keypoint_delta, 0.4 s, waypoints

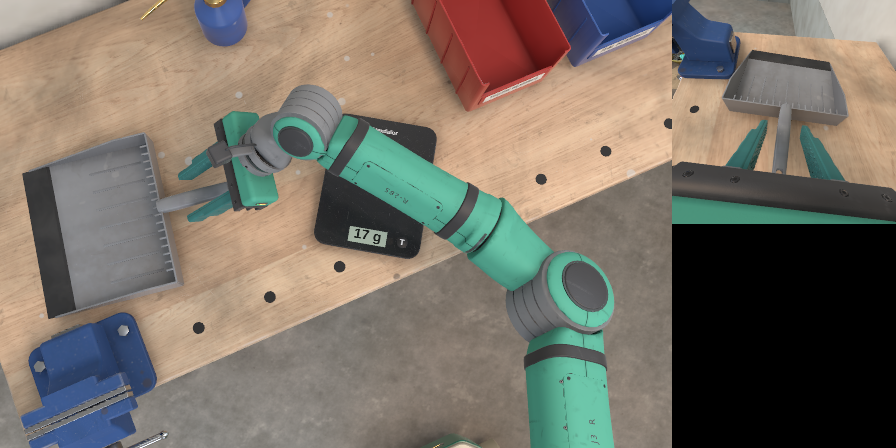R -206 979 225, -65 74 -17, -25 0 97, 56. Camera 1041, 1 98 18, 100 -1 0

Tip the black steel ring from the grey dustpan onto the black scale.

R536422510501499498501500498
